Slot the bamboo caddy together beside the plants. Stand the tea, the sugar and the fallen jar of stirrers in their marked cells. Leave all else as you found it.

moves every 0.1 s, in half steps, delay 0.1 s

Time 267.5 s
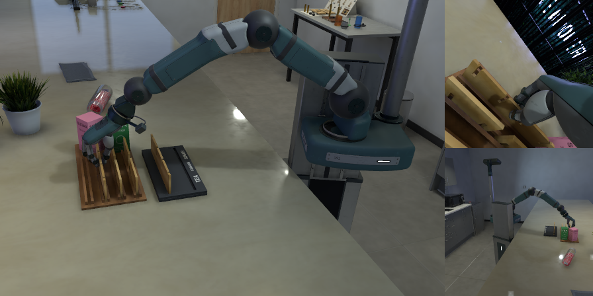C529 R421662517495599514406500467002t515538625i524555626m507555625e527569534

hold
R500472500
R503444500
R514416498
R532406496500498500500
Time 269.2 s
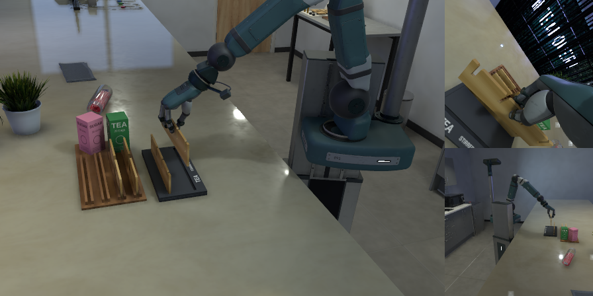C529 R475638528489598517407496465002t515538625i524554626m507555626e576535541

R517554517
R507558510500502500500
R504556505t502510497m499494497
R502548501
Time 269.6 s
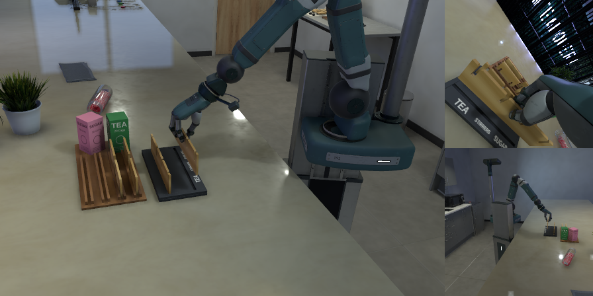C529 R480649532490598518406496467002t515538625i524554626m507555626e573536542

R502530501
hold
R500500500
hold
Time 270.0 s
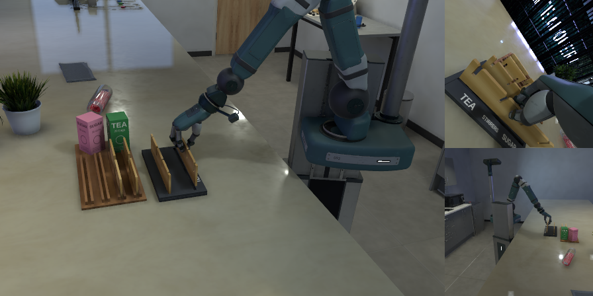C529 R480656533490598518406496467002t515538625i524554626m507555626e568537541

hold
hold
R500502500
R499506502
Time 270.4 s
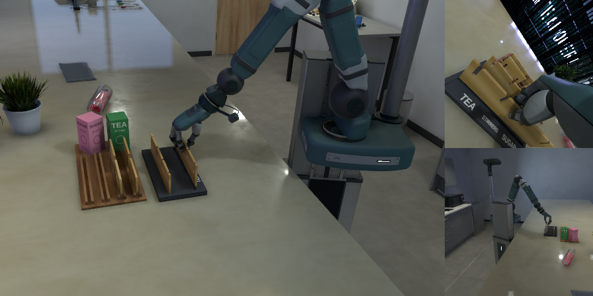C529 R480656533490598518406496467002t515538625i524554626m507555626e568537541

R497510500
R497512500
R499512502500502500500
R499510502
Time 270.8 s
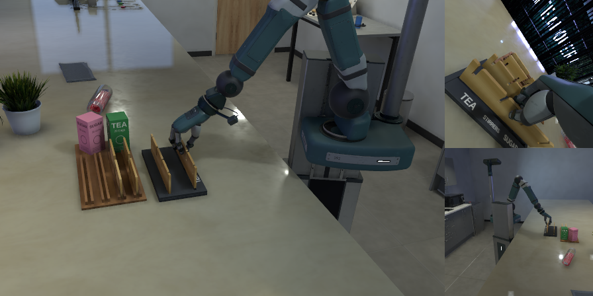C529 R479658533490598518406496467002t515538625i524554626m507555626e566538541

R500510500
R501508496500500500500
R503508492
R502508497
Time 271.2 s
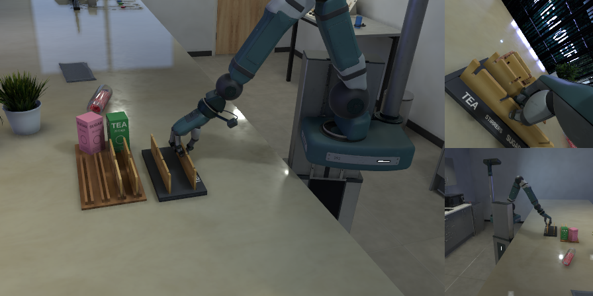C529 R479660532490598517406496467002t515538625i524554626m507555626e564539541

R500510500
R499512502
R499510502
hold
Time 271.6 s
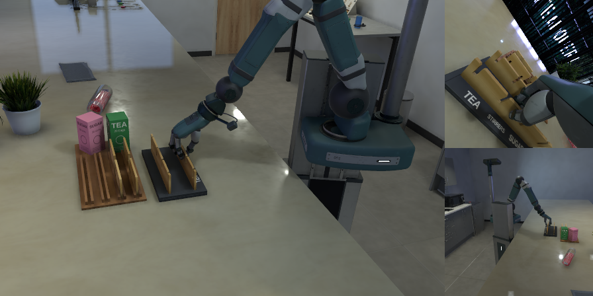C529 R479662533490598517406496467002t515538625i524554626m507554626e562540541

hold
R500500500t502513496i498493498m499493497
Rt502514495
Rt501505499i499498499m500498499
R500500500t500499500i500501500m500501500
Rt500497500i500504500m500504500
